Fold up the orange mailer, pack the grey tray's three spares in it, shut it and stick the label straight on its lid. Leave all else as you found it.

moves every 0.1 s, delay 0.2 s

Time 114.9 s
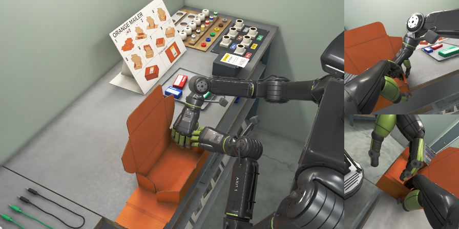C542 R516738472499600500455499410005t516538624i521558625m505557623r487558621l472562609e597701503 L531724460493587548586530458056t515489625i521418625m504418625r487417622l473415610e544727359

L498506499501503499500
L496513499502506499500
Ri500496499r500498499 L496514498502505500500
L499512497
L500515497
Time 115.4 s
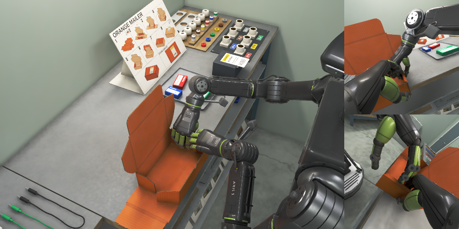C542 R516738472499600500455499410005t516538624i521558625m504557623r487558621l472562609e597701503 L530728460496586550584530455056t515489625i521418625m504418625r487417622l473415610e543727356

L499518498
L498518499i498503501
Li497505501
Ri499497498r501499500
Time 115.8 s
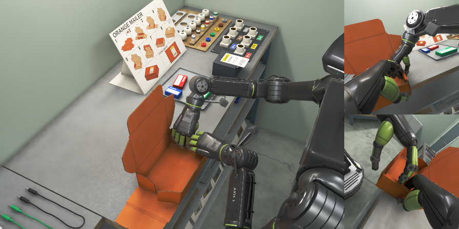C542 R516738472499600500455500411005t515537624i521558625m504557623r487557621l472562609e597701503 L530729459494584554582534455059t515489625i524412625m504418625r487417622l473415610e543728352

L499511501i496511501
L500502501i496512500
L501494500i496513500e494497510
Rt501511496m500496498 L502488501i497514500e493496511
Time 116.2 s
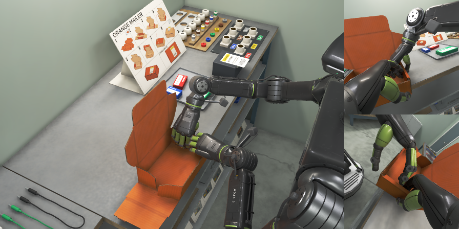C542 R516738472499600500455500411005t515537624i521558624m504557623r488557621l472562609e597701503 L530730459494584553583534455059t515489625i522411626m504418625r487417622l473415610e544728351

L504484501i499511499
Rm500496499 L503487500i500506499
L501494499i502496500
Li503493501
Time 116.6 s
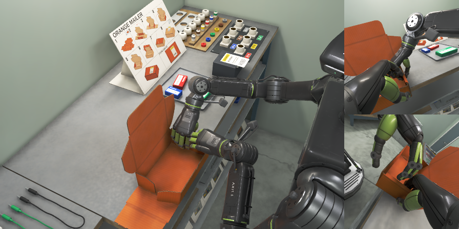C542 R516738472499600500456499410005t516538623i521558624m504557623r488557621l472562609e597701503 L531725459496586551583531454052t515489625i518426625m504418625r487417622l473415610e542727356

Li502493501
L500500499i501496500
L500505500
L499511501
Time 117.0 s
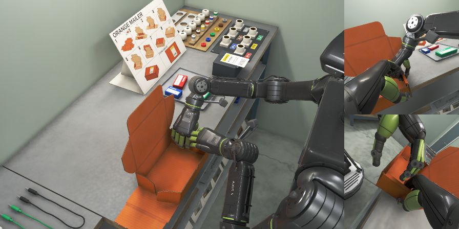C542 R516738472499600500456499410005t516538623i521558624m504557623r488557621l472562609e597701503 L531725459496586550583530454055t515489625i521419626m504418625r487417622l473415610e541727356

L499513500
L499512498
L499514497499499500500
L499517497
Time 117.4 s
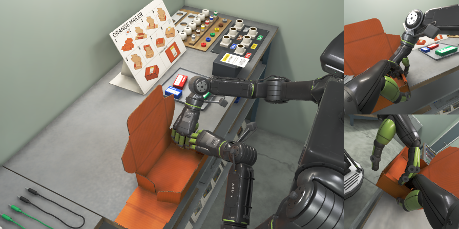C542 R516738472499600500455499410005t516538623i521558624m504557623r488557621l472562609e597701503 L530728460496585552583532454057t515489625i522416625m504418625r487417622l473415610e543727354

L498515497i497505500
Rt501510497i500497500r500498499 Li497509500
L497511498497499498500i496510500
Li495512500
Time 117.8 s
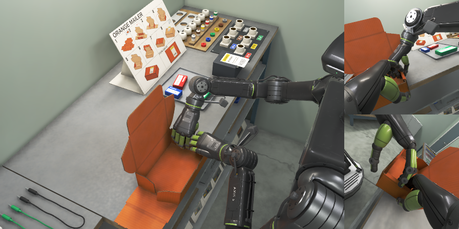C542 R516738472499600500455499410005t515538623i520558624m504557624r488558621l472562609e597701503 L531730460495585553582534454059t515489625i525411625m504418625r487417622l473415610e544728353

Li495512501
Li494513501
L498514497i494514500
L498517497i494515500
L498519497i494516499
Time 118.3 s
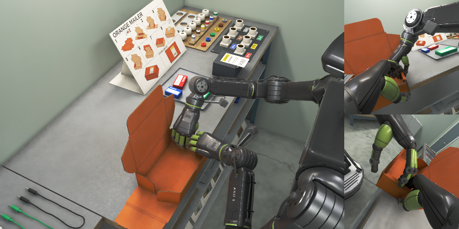C542 R516738472499600500455499410005t515538624i521558625m504557624r488557621l472562609e597701503 L530730460494584554582535455059t515489625i524413626m504418625r487417622l473415610e544728352

L498520497i493517499
L498521497i493519499
L497522497i493520499
L497523497i493521498
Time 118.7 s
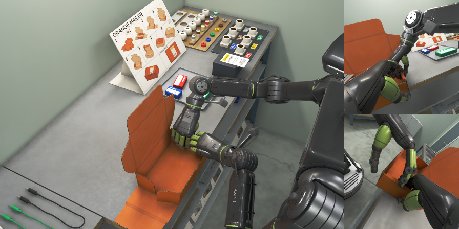C542 R516738472499600500455499411005t515538624i521558625m504557624r488557621l472562609e597701503 L531730460493583555582536455059t515489625i524412625m504418625r487417622l473415610e544728352

Li493523498
L497523497i493524498
Li493525497
Li493526497
Li494528497
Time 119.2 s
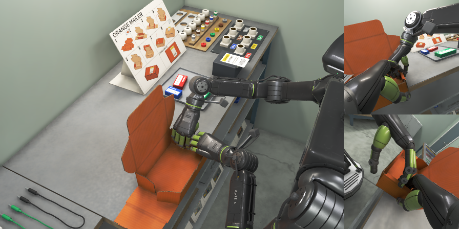C542 R516738472499600500455499411005t515538624i521558625m504558624r488557621l472562609e597701503 L531730460493582556581538455059t515489625i522412625m504418625r487417622l473415610e544728351

L496522496i494529497
L496516495491497494500i494530496
Rt502511497i500496499m500494498 L496508495490497494500i494530496
L496502494491497494500i495531496
L497498493492497495500i496530495
L499499494
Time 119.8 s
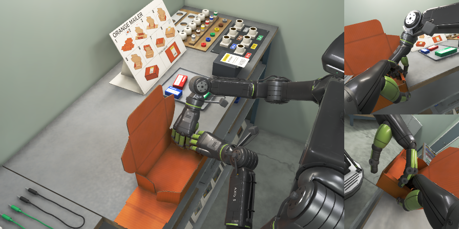C542 R516738472499600499456499410004t516539624i521559626m504558624r488558621l472562609e597701503 L530729460494585552582534454056t515489625i521416626m503419625r487417622l473415610e543728354

Rt498508497i500493497 Lm502497501
Li497518495m502496501
Li497516496m502495501
L499504496498500499500i497514496m503495501
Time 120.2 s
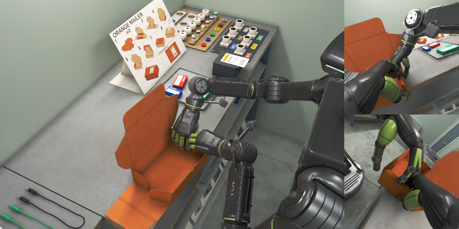C542 R516738471500600499456499410004t518540623i521560626m504558624r488556621l472562609e596701502 L530728460495587548584530454050t515489625i519426625m502421625r487417622l473415610e543727356

L494506493498505499500i497513496m503494501
Rt496508497 L490509491498509498500i497511497
L490513491498507498500i497510497m504493501
Ri500493498 L492518492i497508498m504492501
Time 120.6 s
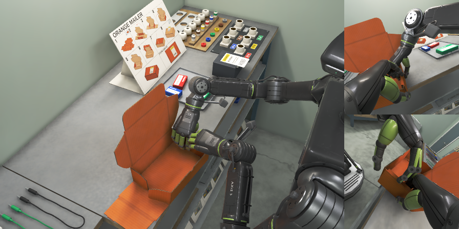C542 R516739471500600499455499410004t518540623i521561625m504558624r488556621l472562609e597701502 L529728459497587548582530451050t515489625i519426625m502421625r487417622l473415610e541727355

L493522493i496507498m504492501
L493526494i495506499m503492502e499500491
Rt496507497i499491498 L492529494i494506499
L491532494i494506500
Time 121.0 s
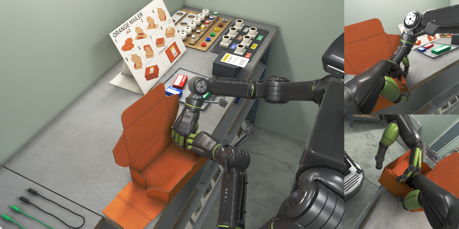C542 R516738471500600499455499411004t517540623i522561626m504558624r488556621l472562609e596701502 L528729458500586552577533446053t515489625i522423624m505418625r487417622l473415610e539726349

L491532495i493506500
hold
Li492507500
Lm500498500
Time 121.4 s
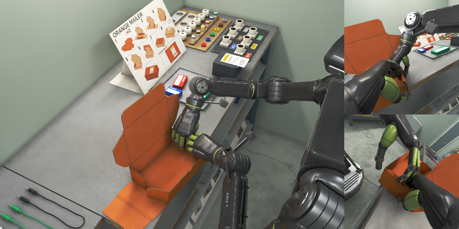C542 R516738471499600500455499411004t516540623i521561626m504558624r488556621l472562609e596701502 L529729457499584554576535446056t515489625i524420624m506415626r487417622l473415610e539726347

Li491506501m500499500
L490529497
L490528497i491506501m499500500
Li490506501m499501500
L489527498m499502500
Li490505500
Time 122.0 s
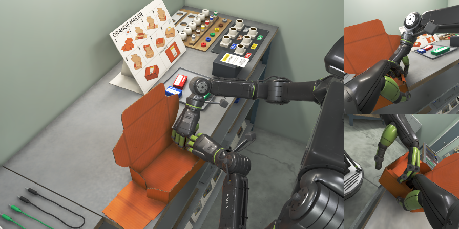C542 R516738471499600500455499411004t516540623i521560626m504558624r488556621l472562609e596701502 L529729457499584554576536446057t515489625i523419625m505415626r487417622l473415610e539726347

Li490504500m499502499
L489528497i490503500
L489527496i490503500m500501499
Li490502500
hold
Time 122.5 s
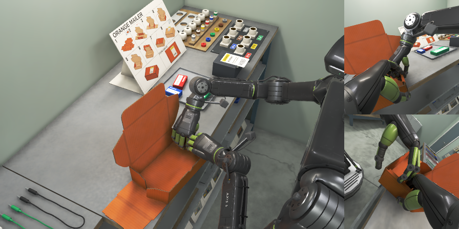C542 R516738471499600500455499411004t516540623i521561626m504558624r488556621l472562609e596701502 L529729457500584554576535445054t515489625i521421625m504418625r487417622l473415610e539726347

Li490501500
hold
L489526496
L490521495i489500500
L491515494491496496500m501501501
L492508493i489500499
L493503493493495497500
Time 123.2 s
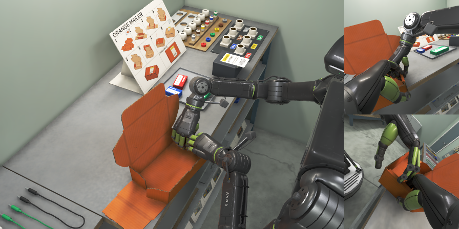C542 R516738471499600499455499411004t516540623i521561626m504558624r488556621l472562609e596701502 L529729457500585553576534445056t515489625i521418626m503417625r487417622l473415610e538726348

Ri500490497 L494502494i490502498
Ri500489496 Li491502498m503503500
Lm503503500
Rt498506498 Li492501499m503503500
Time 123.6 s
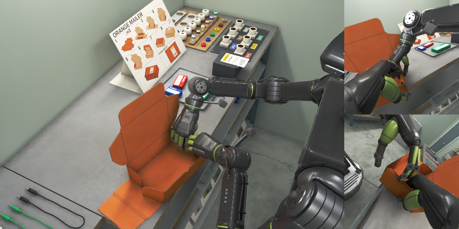C542 R515738471499600499456498410004t516541623i521562626m504558625r488556621l472562609e596701502 L529728456501587549578530445057t515489625i519418626m502416625r487417622l473415610e538726350

L496502495m503504500
L497496496i493501499m504504500
L498489498497497500500
L499486499495496501500
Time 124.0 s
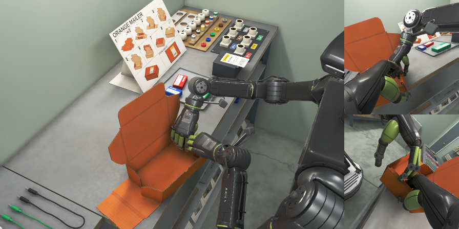C542 R515738471499600499455498410004t516541623i522563626m504558625r488556621l472562609e596701502 L529728456501588548578529445056t515489625i519418626m502416625r487417622l473415610e538725350

R502501503 L501489498491495501500i496499499
R499501502t498509497 L503495499488495502500i504498500m500499500
R495501503i499492498 L503498500486495502500i505498501e496492529
L502499500486495502500i505498501
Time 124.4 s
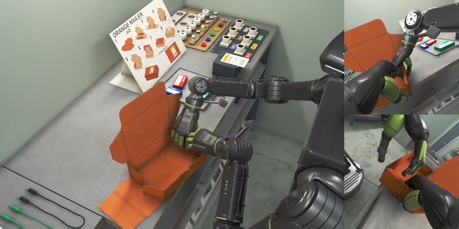C542 R515738472499600500455499411004t516539623i522560626m504556624r488556621l472562609e597701503 L528724455499591541580525446054t515489625i515420625m504419625r487417622l473415610e537724356

R498501501 L501500499486495502500
R500501500 L502500498485495503500
L502500498486495503500e494487526
L501499499492497501500
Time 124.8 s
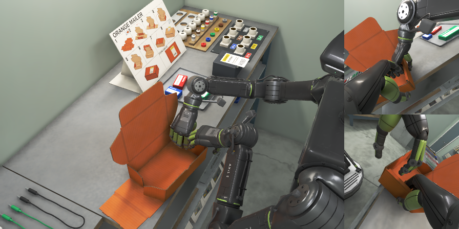C542 R514738473499600500455499411004t516539624i521560626m504556624r488556621l472562609e595701502 L529725455494598521584516448056t515489625i521418626m504418625r487417622l473415610e536721368

L500499499497499500500
hold
hold
L499497499503507500500
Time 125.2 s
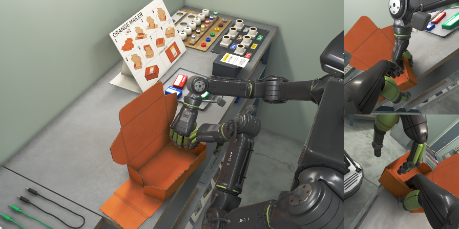C542 R514738473499600500455499410004t516539624i521560626m504556624r488556621l472562609e595701502 L529725454491599507586511450056t515489625i521418626m504418625r487417622l473415610e535718375

L497496499505513500500
L497498501504511500500
L499501504
L500505504
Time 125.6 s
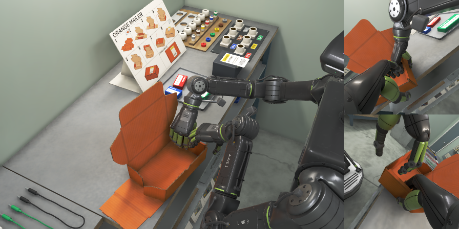C542 R514738473499600500455499410004t516539624i521560626m504556624r488556621l472562609e595701502 L529724454492599511581513442056t515489625i521418626m504418625r487417622l473415610e533718372

L501506502
L501504499
L501503498500500500500
hold
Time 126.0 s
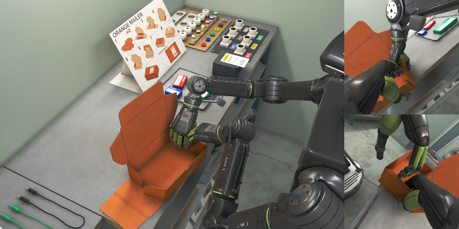C542 R514738473499600500455499410004t516539624i521560626m504556624r488556621l472562609e595701502 L528725456492599513578514439055t515489625i521418626m504418625r487417622l473415610e533718371

hold
L500504499
L501506499
L501509499i501500500
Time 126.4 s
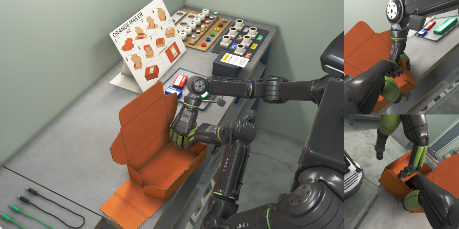C542 R514738473499600500455499411004t516539624i521559626m504556624r488556621l472562609e595701502 L528725456491599514578515439056t515489625i521418625m504418625r487417622l473415610e533719370

L501512499
L501514499
L500515499
L500516499
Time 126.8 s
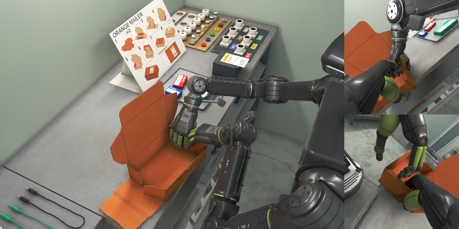C542 R514738473499600500455500411004t516538624i521559626m504556624r488556621l472562609e595701502 L529726456490598516578517440056t515489625i521418625m504418625r487417622l473415610e533719369

L500517499
L500517498
L499517498
Li501502502
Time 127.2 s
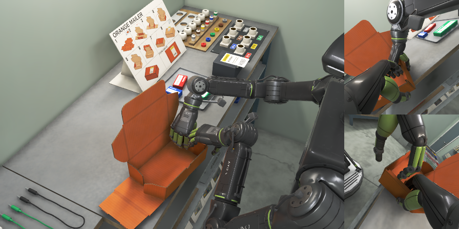C542 R514738473499600500455500411005t516538624i521559626m504556624r488556621l472562609e595701502 L529726457489598517578519440056t515489625i521417624m504418625r487417622l473415610e533720369

hold
hold
hold
L499518498
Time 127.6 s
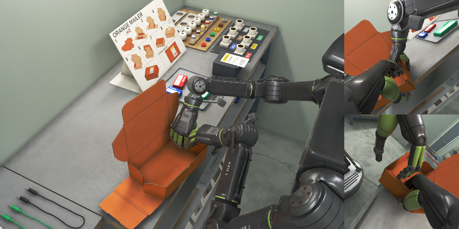C542 R514739473499600500455500411005t515538624i521559626m504556624r488556621l472562609e595701502 L529726457489598518577520440056t515489625i521417625m504418625r487417622l473415610e533720368

L499519497
L499520497
L499521497i501502501
L499521497
